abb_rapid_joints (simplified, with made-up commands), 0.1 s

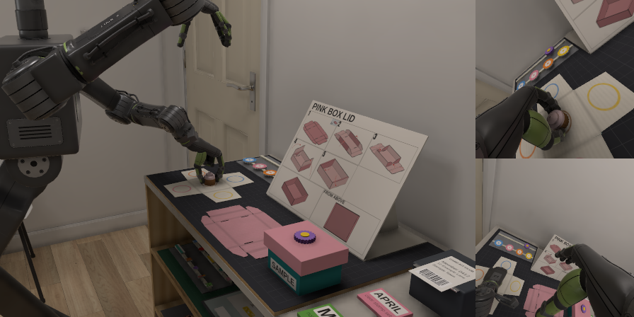R joints 121 7 -77 91 -96 102 -97, 422 62 1245, 0 0 -100, 100 0 0, 96, tips 15 -12 123, 21 106 124, 4 106 125, -13 107 122, -28 104 102. L joints 41 40 -66 117 17 -87 77, 451 156 829, 0 0 -100, -98 -20 0, 29, tips 15 -23 124, 24 -67 125, 6 -66 125, -10 -42 58, -22 -42 52. Torso joints 434. Base. Camera 168 -1205 1362, 25 91 -32, 96 -26 0
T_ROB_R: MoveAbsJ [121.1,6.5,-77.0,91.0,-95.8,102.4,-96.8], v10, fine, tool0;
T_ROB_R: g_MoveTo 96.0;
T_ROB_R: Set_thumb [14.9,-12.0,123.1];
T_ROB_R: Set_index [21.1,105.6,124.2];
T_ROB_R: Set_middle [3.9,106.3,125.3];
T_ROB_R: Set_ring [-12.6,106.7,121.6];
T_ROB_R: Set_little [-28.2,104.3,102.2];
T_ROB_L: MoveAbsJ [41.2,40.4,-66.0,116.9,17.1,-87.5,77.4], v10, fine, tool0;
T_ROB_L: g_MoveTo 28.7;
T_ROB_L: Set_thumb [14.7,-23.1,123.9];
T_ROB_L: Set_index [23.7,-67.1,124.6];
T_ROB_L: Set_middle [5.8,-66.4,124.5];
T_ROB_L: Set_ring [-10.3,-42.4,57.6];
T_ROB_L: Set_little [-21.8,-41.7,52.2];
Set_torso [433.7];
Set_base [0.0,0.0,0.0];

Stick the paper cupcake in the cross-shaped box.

T_ROB_R: MoveAbsJ [121.1,6.5,-77.0,91.0,-95.8,102.4,-96.9], v10, fine, tool0;
T_ROB_L: MoveAbsJ [41.0,40.3,-66.1,116.6,16.9,-87.2,77.4], v20, fine, tool0;
T_ROB_L: g_MoveTo 14.2;
T_ROB_L: Set_thumb [15.4,-28.2,123.1];
T_ROB_L: Set_index [23.2,-65.3,124.2];
T_ROB_L: Set_middle [5.8,-65.2,123.8];
T_ROB_L: Set_ring [-10.4,-42.7,57.6];
T_ROB_L: Set_little [-21.2,-40.9,52.8];
Set_base [0.1,-0.2,0.0];
